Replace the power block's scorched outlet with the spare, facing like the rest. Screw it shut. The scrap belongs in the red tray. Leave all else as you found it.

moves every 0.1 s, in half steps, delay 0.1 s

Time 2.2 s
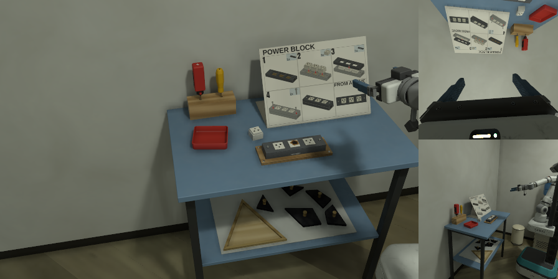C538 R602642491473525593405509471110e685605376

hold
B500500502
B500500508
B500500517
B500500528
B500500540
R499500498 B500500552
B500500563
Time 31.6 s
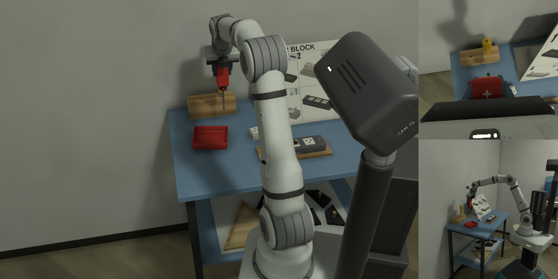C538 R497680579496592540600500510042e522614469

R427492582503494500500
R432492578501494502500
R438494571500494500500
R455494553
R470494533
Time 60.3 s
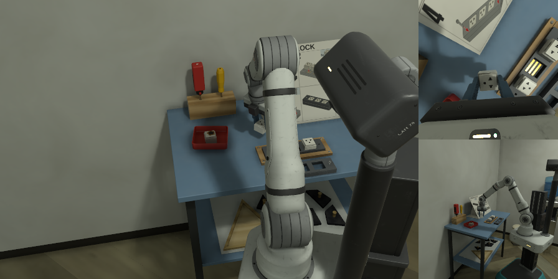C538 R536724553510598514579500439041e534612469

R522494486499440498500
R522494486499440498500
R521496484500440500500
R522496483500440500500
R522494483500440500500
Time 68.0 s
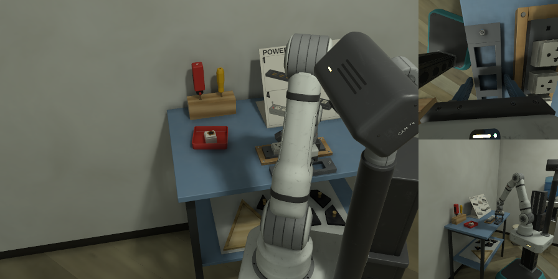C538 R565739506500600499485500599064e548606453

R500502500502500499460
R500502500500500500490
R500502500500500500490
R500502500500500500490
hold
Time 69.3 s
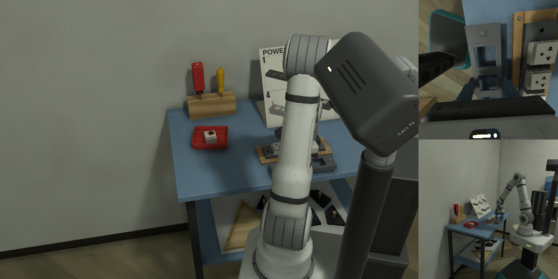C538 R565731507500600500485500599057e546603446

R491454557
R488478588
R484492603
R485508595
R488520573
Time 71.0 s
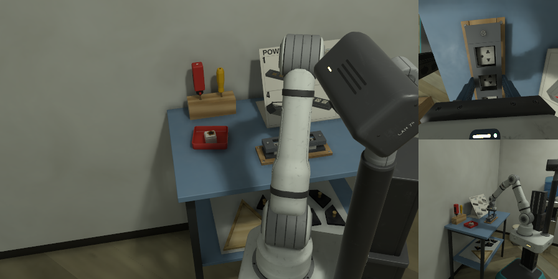C538 R561730532500600500485500599057e547610463

R500520500
R500520500
R500516500
R500508500
hold
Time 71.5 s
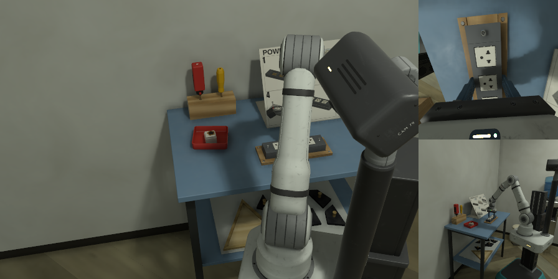C538 R561734532500600500485500599057e547611466

hold
R500504500500500500510
hold
hold
hold
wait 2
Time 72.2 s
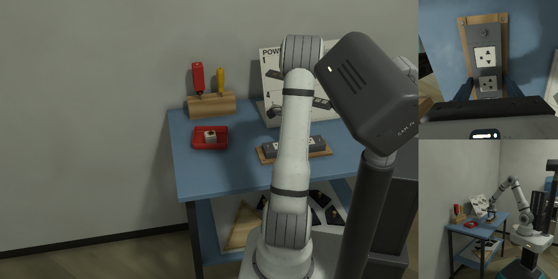C538 R561735532500600500485500599067e547612466

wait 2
R500486500500500500508
R498470501
R494444505500504500500
R483428511500510503500
R461422525499522506500
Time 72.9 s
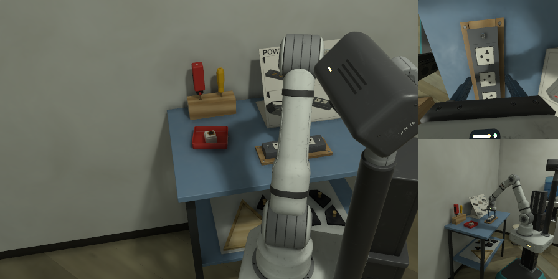C538 R560725533500600500488500599075e546609461

R439428542500532510500
R419440555500542510500
R409450563501548512500
R405456564503550513500
R406458565504550515500
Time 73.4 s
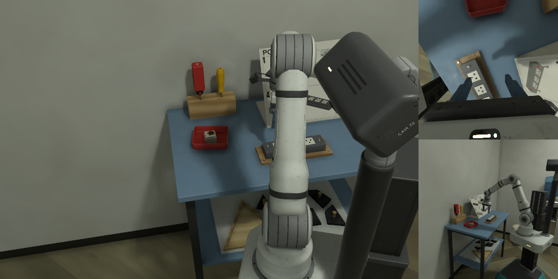C538 R540710546491600502523500597075e540609462

R409456566504550515500
R408456567505550514500
R408458567507548512500
R408456567510548513500
R410456567511550511500
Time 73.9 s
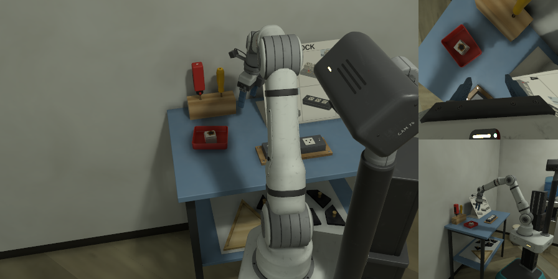C538 R517699563484598513562500578075e533612467

R412456569510550510500
R409454568510550510500
R410456570512550509500
R412454569513550507500
R415456566512548506500
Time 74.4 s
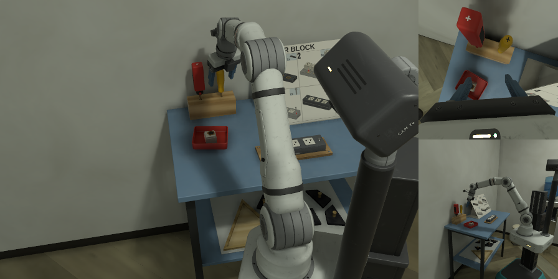C538 R495687581486595529590500545075e524617474

R421460561512546506500
R431466554511540504500
R449474539510530503500
R468482525507518502500
R486490511504508502500
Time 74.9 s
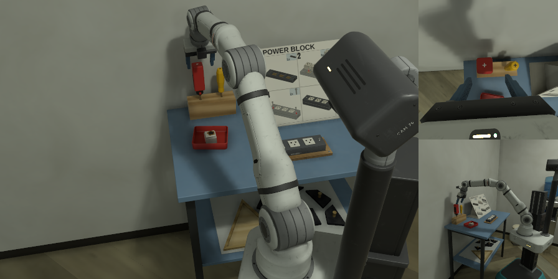C538 R479680592494592540599500516075e514625481

hold
hold
R502500499500500500500
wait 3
R499508506500500500481
R499520511
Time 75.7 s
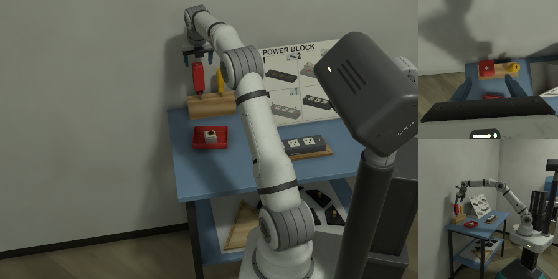C538 R479679593494591540599500514075e514625482

R496538518
R496550524
R495558526
R496560528
R497556525
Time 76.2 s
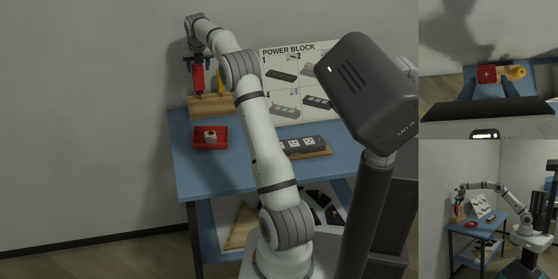C538 R478690598494592540599500514056e512631488

R497550522
R498536517
R499524511
R499512506
R500506503500500500460
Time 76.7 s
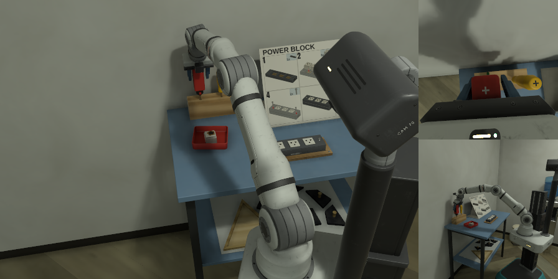C538 R477700603494591540599500514056e511636492

R500502500500500500460
R500502500500500500460
hold
R500500500500500500460
R500500500500500500490
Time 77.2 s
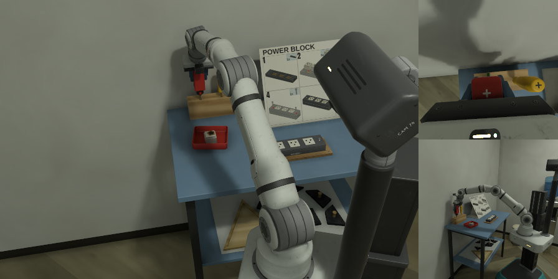C538 R477701603494591540599500514042e511637492

R500500500500500500490
R500500500500500500490
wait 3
R500484500
R501466502
R500432503
R501410502
R503400500
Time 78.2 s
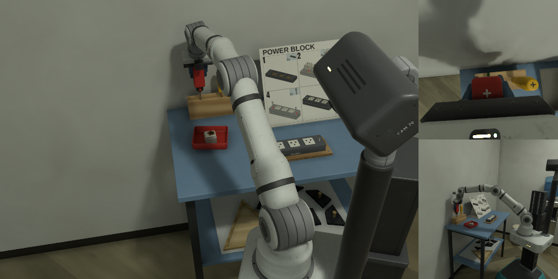C538 R477693603494592540599500514042e511637492

R511408494
R530432477
R553458454
R574480432
R584494419
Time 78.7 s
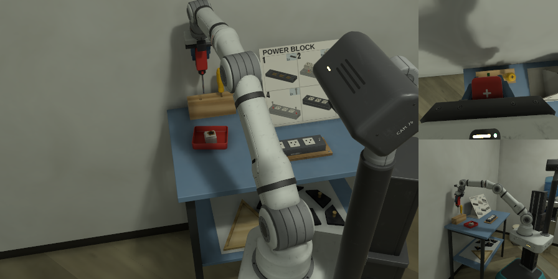C538 R485676597494591540599500514042e517625482

R589504416500500500500
R589504416
R590504417
R590504417
R590504417
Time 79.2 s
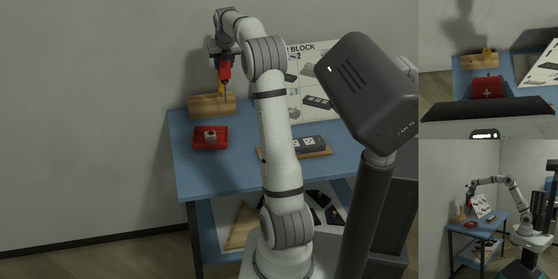C538 R507677577494591541599500514042e529608460

R590502417
R590504417
R589506418
R589510418500500500500
R589510418
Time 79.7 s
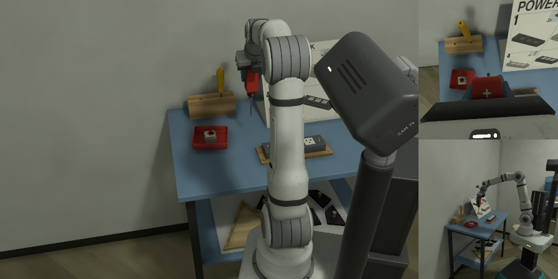C538 R529679556494591541599500514042e536601440

R589512418
R589514418
R589516418
R589518418
R587520420
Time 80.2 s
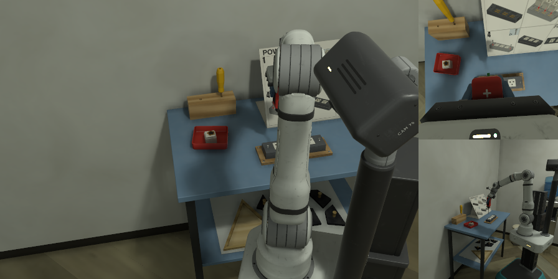C538 R552683535493591541599501515042e538598423

R588522421
R588522421
R588520421502500499500
R587522420
R587522420
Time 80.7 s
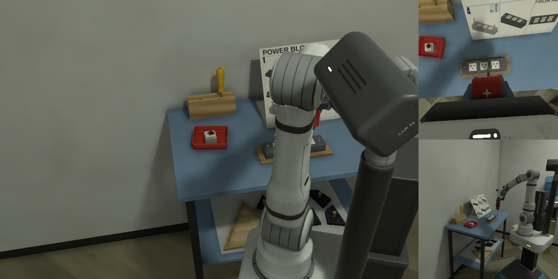C538 R574689515493590543599500515042e535598415

R588526421
R588532424
R580552433
R565572447
R544594468
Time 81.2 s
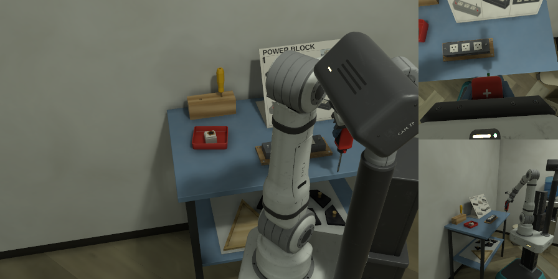C538 R594699496493590543599500515042e539598419

R523608487500500500500
R510612503
R502604509
R498584517
R494560525
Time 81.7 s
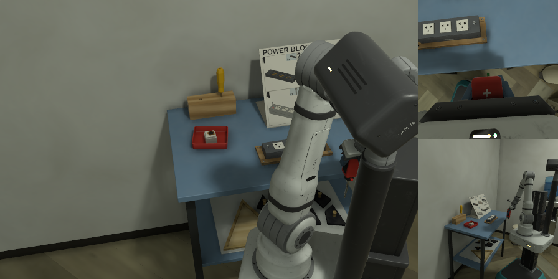C538 R599725494494590543599500515042e556601433

R495530529
R496508528
R496498518
R497498510503500500500
hold
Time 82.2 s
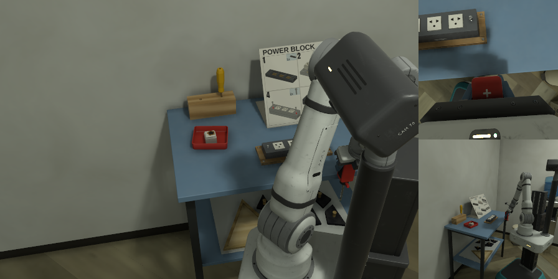C538 R598731500494590543599500515042e560603438

hold
hold
R503496488
R504494476
R505482468500502500500
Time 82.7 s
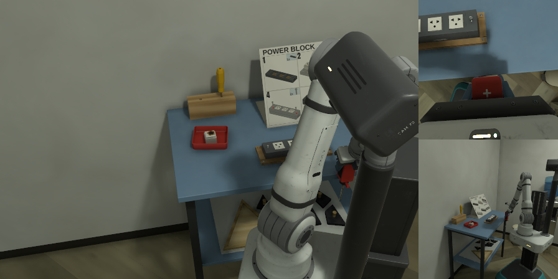C538 R598730498493590544599500515042e560603436

R504464469
R503432478500502500500
R501406489500504500500
R502392496
R500388500500504500500
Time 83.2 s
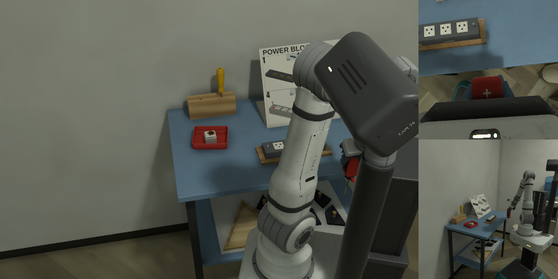C538 R599713493495590544599500512042e546599425

R495392514500506500500
R489398531500508500500
R481420560500508500500
R474440581500508500500
R469460597500508500500
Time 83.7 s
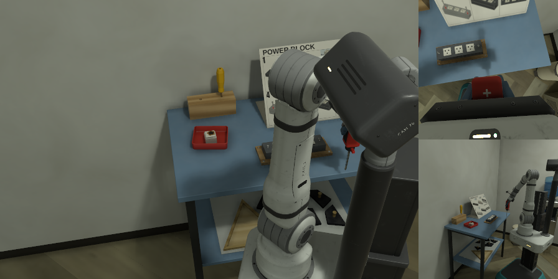C538 R596691504498590543600500506042e538598418

R466470603500508500500
R467474604500508500500
R466474603500508500500
R468480599500506500500
R470490589501506502500
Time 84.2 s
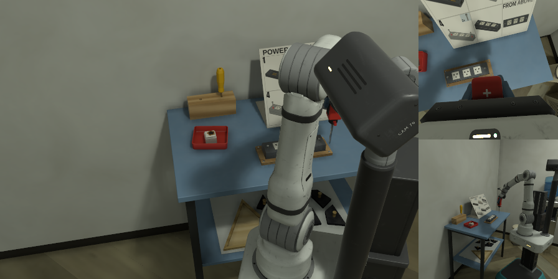C538 R587684529501591542600499499042e543599428

R479504564
R487510538
R494508515
hold
hold
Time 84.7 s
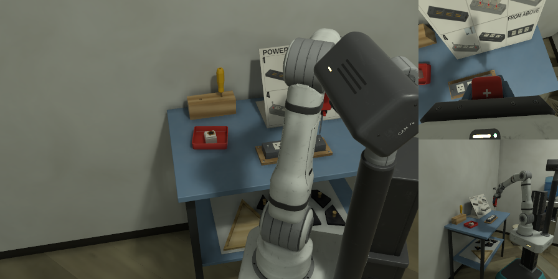C538 R584686539501590543600500497042e545600435

hold
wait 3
R503504500
R503512500
R503518500
R503516500
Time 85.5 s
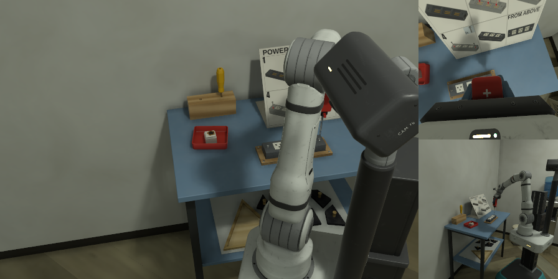C538 R585689539501591542600500497042e546600436

R503516500
R500516500
R499518498
R499516498499500498500
R500518497
